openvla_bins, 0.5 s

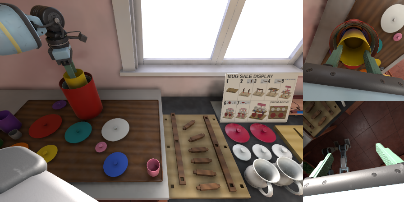R 355 190 144, 0 72 69, 92 28 -29, 110. L -336 -117 592, 0 72 69, 36 65 -67, 54. Base. Head 24 43. Camera 554, 0 -73 -69

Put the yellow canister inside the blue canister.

128 128 128 128 128 128 255 128 171 169 128 128 128 132 128 128 128 128 128
